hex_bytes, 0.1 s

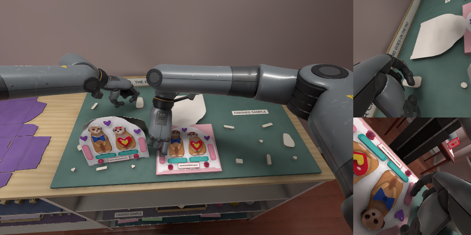R -58 516 308, -24 97 2, -3 1 -100, 38, tips 17 9 115, 27 83 116, 6 44 75, -13 40 66. L -194 485 468, -1 100 -2, -74 -1 -68, 7, tips 17 -29 108, 25 -63 109, 6 -44 74, -13 -40 67. Base. Camera 555, 0 77 63, 100 0 0

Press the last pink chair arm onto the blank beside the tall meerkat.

8048008098008008009AE800800800800800800800800800800800800800800800800800800EB0800800800800800800800800800800800800800800800
